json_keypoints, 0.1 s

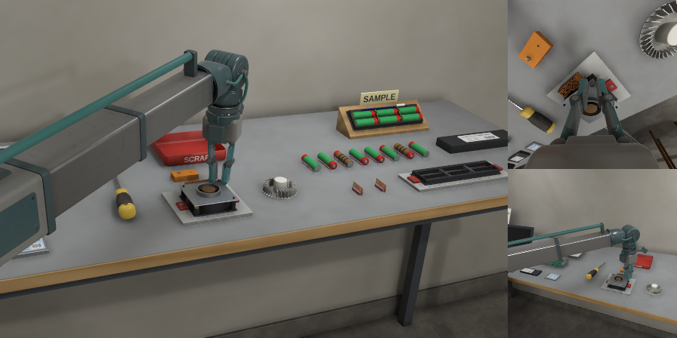R 722 550 850, 0 0 -100, 78 -63 0, 14. Camera 193 -714 1501, 39 82 -42, 91 -40 7
{"arm": {"points": [722.5, 550.7, 969.6, 708.9, 561.1, 849.6, 735.7, 539.7, 849.6]}}

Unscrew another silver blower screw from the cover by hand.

{"arm": {"points": [722.4, 550.9, 969.5, 714.2, 556.9, 849.5, 730.2, 544.3, 849.5]}}
